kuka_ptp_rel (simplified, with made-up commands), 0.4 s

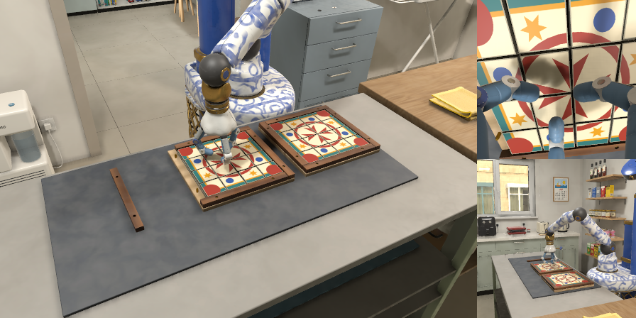R joints -7 40 -60 105 41 62 -123, 416 -255 52, -1 5 -100, 60 80 3, 40, tips 0 -28 133, 24 14 133, -25 14 133. Torso joints 520. Base. Camera 1179 -601 680, -70 37 -61, 46 89 1

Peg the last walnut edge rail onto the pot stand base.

PTP_REL {A1 19.36, A2 6.89, A3 6.54, A4 -16.60, A5 -0.72, A6 5.26, A7 -20.27}
GRIP(40.3)
SET_torso({t1 1.0})
